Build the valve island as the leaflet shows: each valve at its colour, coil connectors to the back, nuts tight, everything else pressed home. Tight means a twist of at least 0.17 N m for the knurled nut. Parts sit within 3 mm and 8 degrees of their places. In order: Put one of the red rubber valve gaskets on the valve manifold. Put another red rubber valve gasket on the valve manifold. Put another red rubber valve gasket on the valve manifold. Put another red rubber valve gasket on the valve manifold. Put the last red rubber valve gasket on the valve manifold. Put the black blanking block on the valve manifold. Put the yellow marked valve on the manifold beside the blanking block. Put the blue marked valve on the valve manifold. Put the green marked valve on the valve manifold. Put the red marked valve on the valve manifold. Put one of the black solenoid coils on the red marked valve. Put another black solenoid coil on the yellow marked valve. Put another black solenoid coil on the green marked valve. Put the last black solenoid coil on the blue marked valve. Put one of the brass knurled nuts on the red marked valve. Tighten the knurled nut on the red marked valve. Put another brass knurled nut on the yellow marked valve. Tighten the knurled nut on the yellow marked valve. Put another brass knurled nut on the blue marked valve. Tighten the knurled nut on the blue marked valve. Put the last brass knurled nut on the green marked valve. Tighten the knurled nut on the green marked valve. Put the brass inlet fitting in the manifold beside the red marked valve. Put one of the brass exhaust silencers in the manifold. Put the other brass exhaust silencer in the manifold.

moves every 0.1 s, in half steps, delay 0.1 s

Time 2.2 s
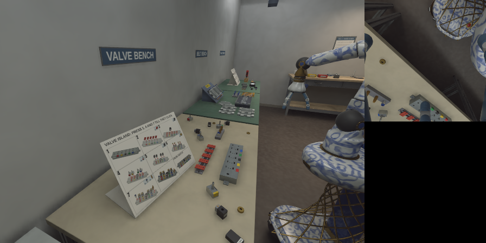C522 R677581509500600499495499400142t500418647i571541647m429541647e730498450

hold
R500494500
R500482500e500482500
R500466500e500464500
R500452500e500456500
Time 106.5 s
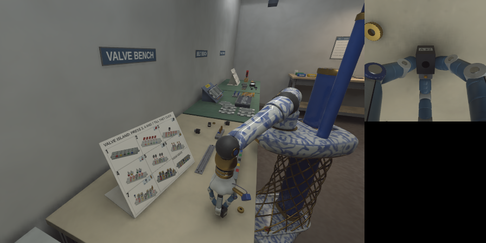C522 R539634366500600500401500483026t500480647i518511646m482511646e603548411

R517394545500482500500i493495497m506497498e542402503
R525398572502476499500t500506497m507496497
R533418592502474499500i492494496
R540444611502472499500
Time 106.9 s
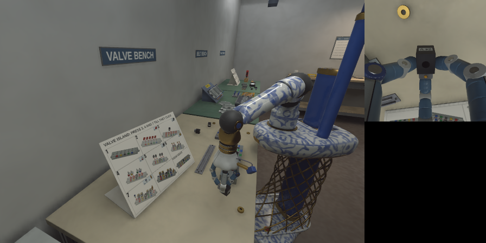C522 R542614375499600500404499471025t500480646i518511646m482510646e611528412

R544470622502470499500t500506498
R546490628504470499500e535422547
R546502626504474499500e526436546
R542510621504478499500e517446545
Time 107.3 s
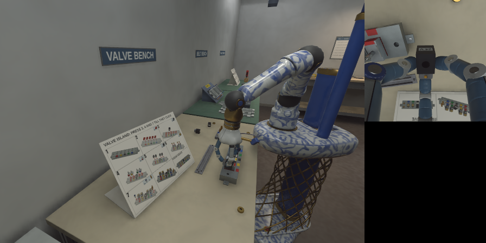C522 R551606400499600499412499452025t500480646i518511646m482510646e621506422

R537516604504482499500e506460538
R526522576504490499500e499480526
R514518544502496499500e496494512
R507508519502498499500
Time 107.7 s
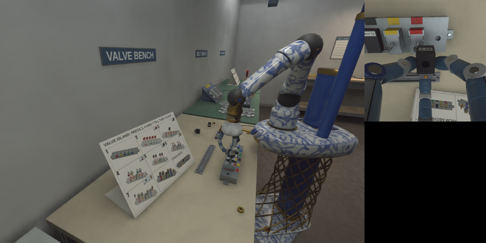C522 R559609422499600500419499441025t500480646i518511646m482510646e623497430

hold
hold
hold
R500504500
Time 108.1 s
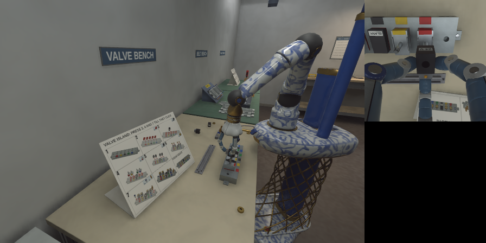C522 R560610424500600501420500440025t500480646i518511646m482510646e623497430

R500508500
R500510500
R500508500
R500508500
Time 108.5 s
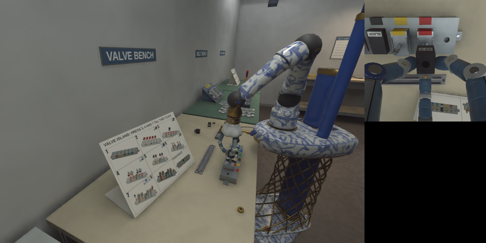C522 R560612424500600501420500440025t500480646i518511646m482510646e622497430

R500512500
R500518500
R501522502
R500526500
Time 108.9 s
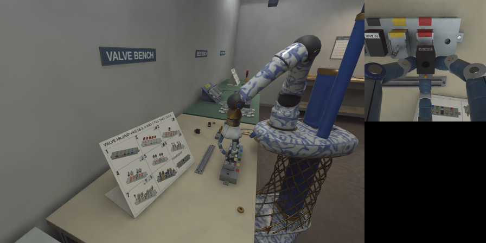C522 R560615424500600501420500440025t500480646i518511646m482510646e621499429

R500526500
R500524500
R498520501
R500512500i492493496m506498497
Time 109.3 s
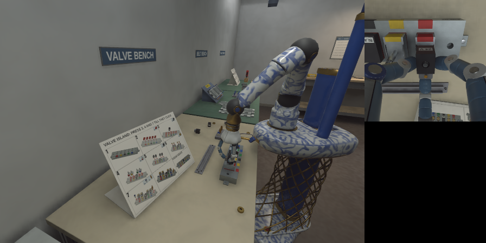C522 R560621424500600501420500440025t500480646i518511646m482510646e618501428

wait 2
Rt500503499i496497498m503499499
Rt500499500i499500500m500499500
R500500500i501500500m499500500
Rt500498500i502500500m499501500
Rt500498500i502501500m498501500
Rt500497500i503501500m498502500
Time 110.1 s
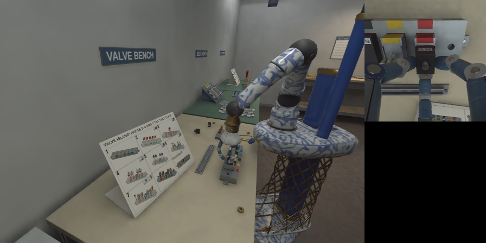C522 R560622424500600501420500440029t500478647i519512646m481511646e618502427

Rm498501500
Rt500498500
hold
Rt500499500m499500501
R500488500
R500466500
R499438509
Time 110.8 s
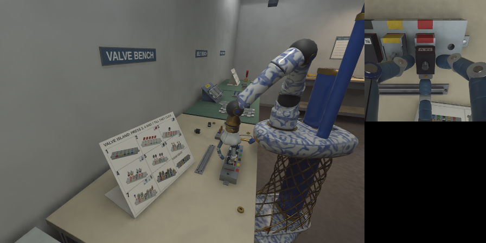C522 R560621424500600501420500440034t500475647i522513646m478512647e618502428

R493412526e530458534
R486416559e518460542
R476448595e492472546
R467478622e468484546
